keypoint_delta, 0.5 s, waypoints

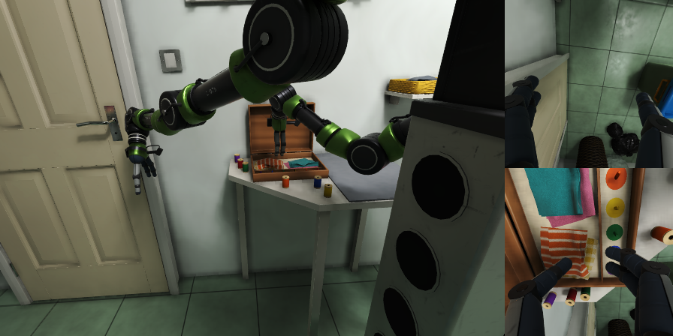R 95 315 942, -1 100 8, 5 8 -100, 45, tips 0 -32 146, 12 30 147, -12 30 147. L -423 382 816, 0 100 0, 7 0 -100, 126, tips 0 75 145, 12 -74 147, -12 -74 147. Base. Camera 1200, -1 39 92, 100 4 0

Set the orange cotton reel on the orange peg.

R515515369503507485504496476t500499500i500501500m500501500 L500500500 B500500500
